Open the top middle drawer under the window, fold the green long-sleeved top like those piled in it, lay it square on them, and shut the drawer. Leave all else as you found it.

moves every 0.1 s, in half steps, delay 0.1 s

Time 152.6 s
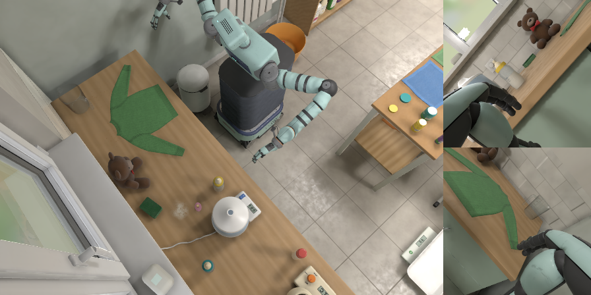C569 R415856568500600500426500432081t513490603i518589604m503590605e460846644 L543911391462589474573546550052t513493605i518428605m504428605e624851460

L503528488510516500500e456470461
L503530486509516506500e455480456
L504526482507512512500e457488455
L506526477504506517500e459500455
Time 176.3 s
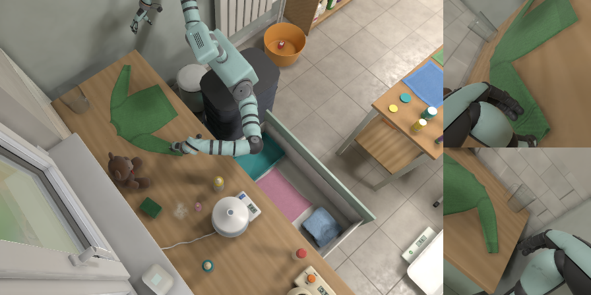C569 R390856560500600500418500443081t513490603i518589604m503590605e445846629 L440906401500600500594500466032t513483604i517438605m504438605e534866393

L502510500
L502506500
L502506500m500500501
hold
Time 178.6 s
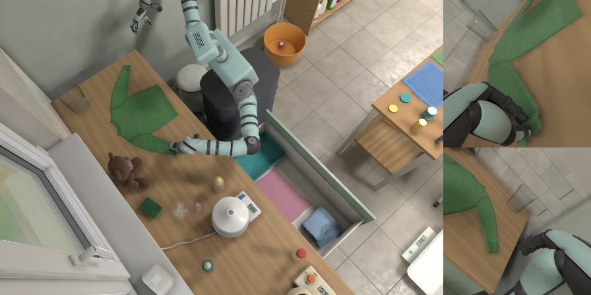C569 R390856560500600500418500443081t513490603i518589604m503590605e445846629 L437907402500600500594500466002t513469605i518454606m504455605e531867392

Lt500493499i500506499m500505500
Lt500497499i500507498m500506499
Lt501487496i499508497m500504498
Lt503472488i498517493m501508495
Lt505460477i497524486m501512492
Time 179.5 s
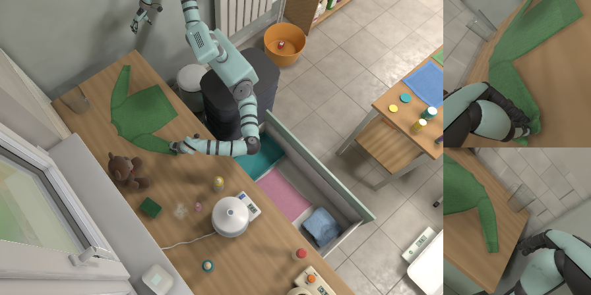C569 R390856560500600500418500443081t513490603i518589604m503590605e445846629 L437907402500600500594500466000t512467605i518457606m502458605e531867392

hold
Lt507459474
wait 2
L500492502
L497480505
L496470507
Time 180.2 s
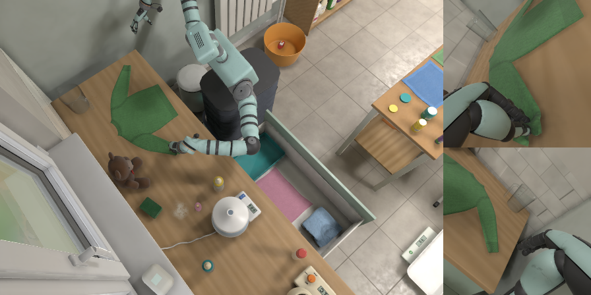C569 R390856560500600500418500443081t513490603i518589604m503590605e445846629 L436905403500600500594500466000t512467605i518457606m503459605e530867392

L496466509
L495464511
L493460513e483484502
L490454514e483480502
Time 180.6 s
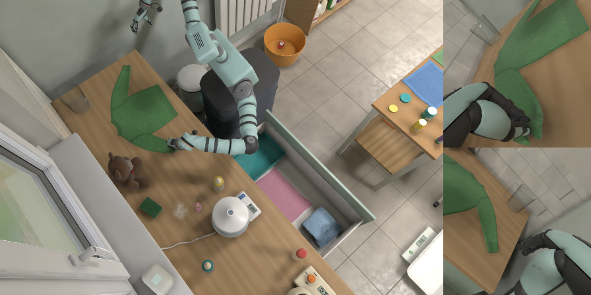C569 R390856560500600500418500443081t513490603i518589604m503590605e445846629 L435898405500600500594500466000t512467605i518457606m503459605e528864393

L487446520500498500500
L486444523
L486446525
L485448529500498500500
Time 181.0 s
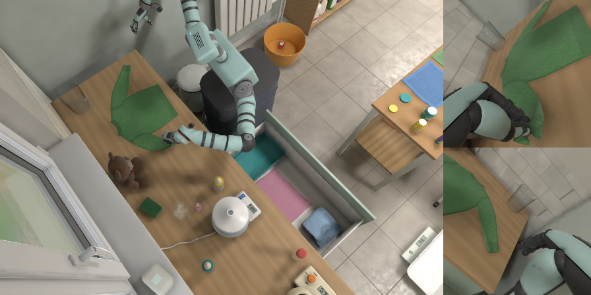C569 R390856560500600500418500443081t513490603i518589604m503590605e445846629 L431886409500600500594500467000t512467605i518457606m503459605e523860394

L482448533
L479450536500498502500
L476452540500498502500
L475454543500496500500
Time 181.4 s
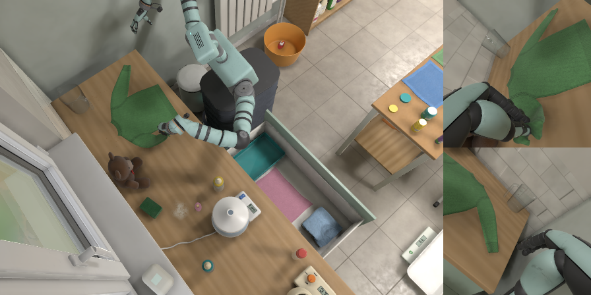C569 R390856560500600500418500443081t513490603i518589604m503590605e445846629 L426876417500600500595500468000t512467605i518457606m503459605e516855396

L474456547
L471460551500498500500
L472466549
L485480529500498502500
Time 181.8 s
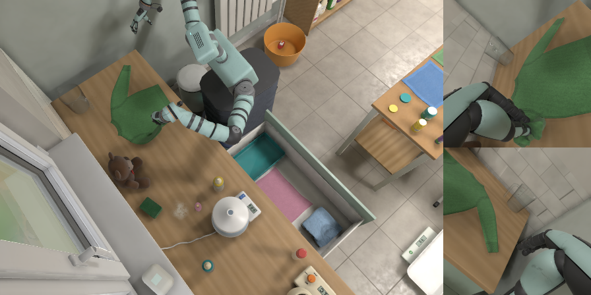C569 R390856560500600500418500443081t513490603i518589604m503590605e445846629 L419867428501600500595499470000t512467605i518457606m503459605e506850400

L498492510
hold
hold
hold
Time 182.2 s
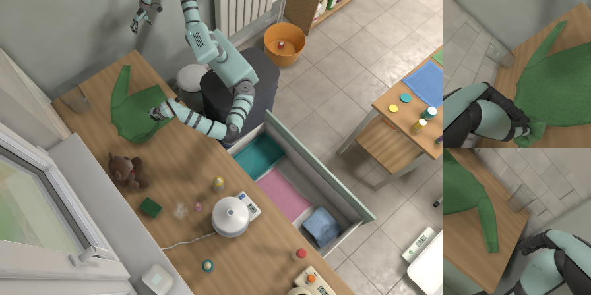C569 R390856560500600500418500443081t513490603i518589604m503590605e445846629 L419867429500600500596500471000t512467605i518457606m503459605e505849400

hold
hold
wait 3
L489484520
L476472541502498500500
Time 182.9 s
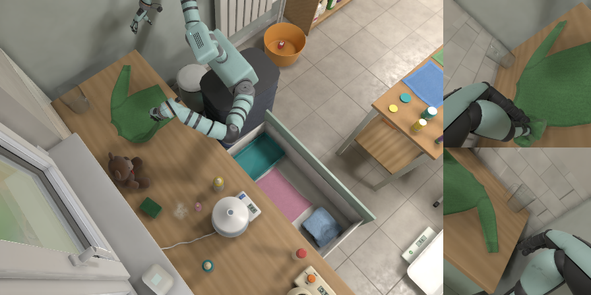C569 R390856560500600500418500443081t513490603i518589604m503590605e445846629 L418866429500600500596500471000t512467605i518457606m503459605e504849401

L471468551500496500500
L471472553e460474531
L471478553500498500500
L471482553502496500500
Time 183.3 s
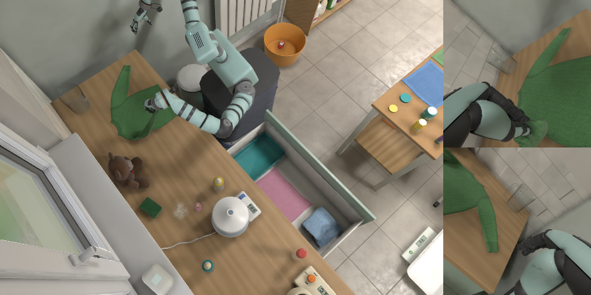C569 R390856560500600500418500443081t513490603i518589604m503590605e445846629 L411861440501600500596499473000t512467605i518457606m503459605e495843408

L469488552
L469496552500498502500
L471500551
L471502551
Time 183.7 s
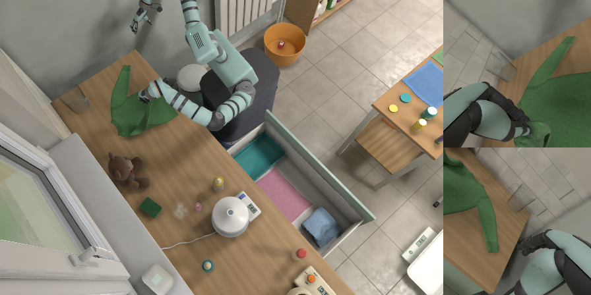C569 R390856560500600500418500443081t513490603i518589604m503590605e445846629 L403859452501600500597499474000t512467605i518457606m503459605e486840415

L471506551501498502500
L472508549
L474510547500498500500
L475512545500498500500
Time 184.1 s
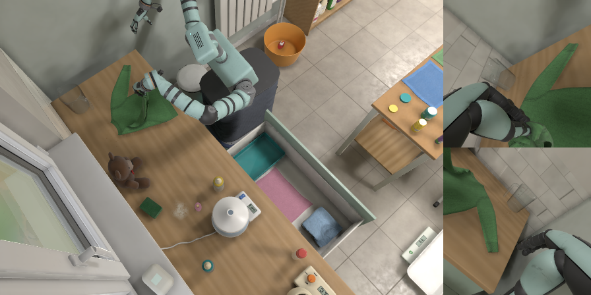C569 R390856560500600500418500443081t513490603i518589604m503590605e445846629 L396861463500600500597500476000t512467605i518457606m503459605e478840422

L478514542
L478518540500498502500
L479524538500498502500
L482524533
